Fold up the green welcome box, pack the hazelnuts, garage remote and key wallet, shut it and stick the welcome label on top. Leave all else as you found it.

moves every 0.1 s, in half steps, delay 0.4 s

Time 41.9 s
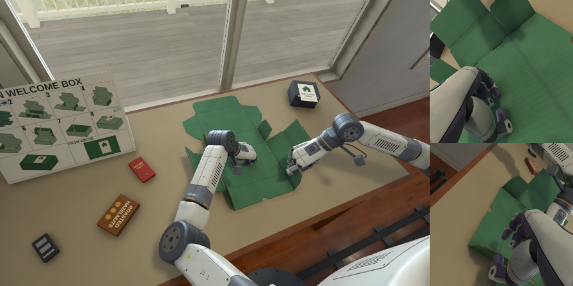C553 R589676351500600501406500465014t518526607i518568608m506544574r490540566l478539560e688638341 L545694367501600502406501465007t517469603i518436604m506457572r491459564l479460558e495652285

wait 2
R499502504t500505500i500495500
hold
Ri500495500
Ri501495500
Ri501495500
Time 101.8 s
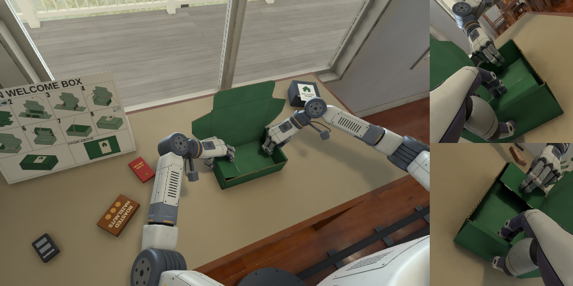C553 R573682380494600497407493463016t513529625i523558624m506560624r490543556l478541552e666638351 L522677361530594514412533466048t514486624i524423625m506423625r490459562l479460556e482651269

L496514499511498515500t500494500i500504500m500503500
Rt501509498 L494514498513498516500i500505500m500503500
L494514498513498518500t500495499i500505499
L494514498513498518500t500495499i500505499m500503499l500500501
Rt501509497 L494512498511498517500i500505499m500503499
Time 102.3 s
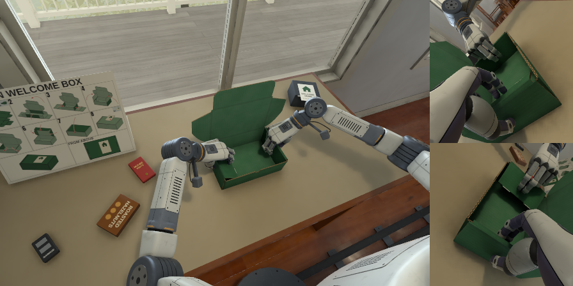C553 R573682380494600497407493463015t514529625i523558624m506560624r490543556l478541552e666638351 L521679360518596523409525467042t515481624i524424625m506425625r490459562l479460556e480651265

Rr500499500 L494510498510498512500t500496500m500503500
L494510498507500509500t500496500i499504500m500502500
Lt501495499i499503500m500502500l500500499
Lt501495499i499504500m500503500
Rt501510498
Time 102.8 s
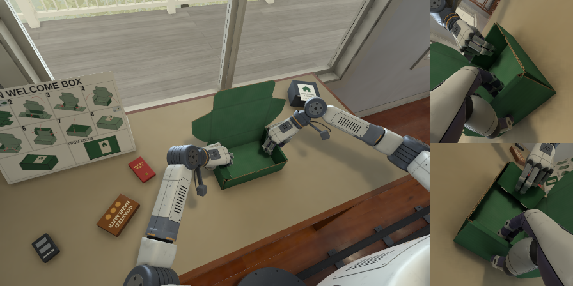C553 R573682380494600497407493463015t514529625i523558624m506560624r490543556l478541552e666638351 L520681360504594533407515468031t515475623i524429625m506430624r490459562l479460557e479652260

Lt500495499i500505499m500503499
Lt500493499i500506499m500503499r500501500
Rr501498501 Lt500492498i500506499m500504499
Lt501491498i499507499
Lt501489498i499507499m500504500
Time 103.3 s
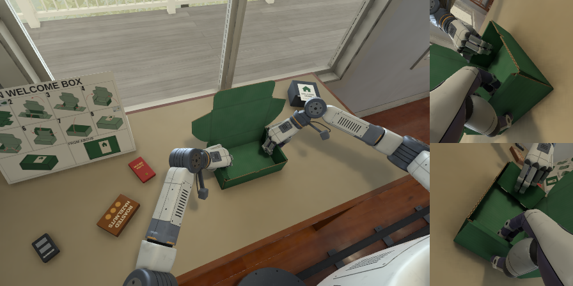C553 R573682380494600498407493463016t514529625i523558624m506560624r490543556l478541552e666638351 L519681359501593536406514468026t515472623i523430625m506432625r490458562l479460556e479652260

Lt501488497i499507498m500504499r500500499l500500499
Lt501487496i499508498m500505498
Lt501485496i499509498m499507498
Rt500511497r500498501 Lt502485496i499509498
Lt502484495i499510498
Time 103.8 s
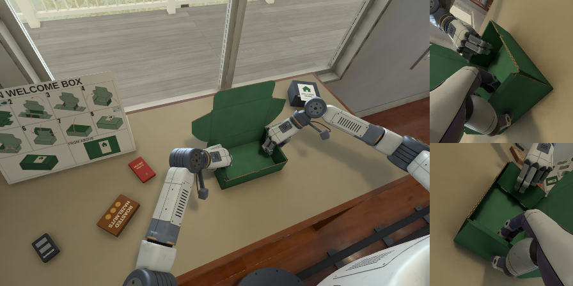C553 R573682380494600497407493463015t514529625i523558624m506560624r490543556l478541552e666638351 L519681359501593536406513468022t515470623i524433625m506435624r490459562l479460556e479652260

Rr499498500 Lt502482494i499511497m500508497l501500499
Lt502481494r500500499
Lt503480494i499512497m500509497
Lt503479493
Lt503478492i498512496m499510496
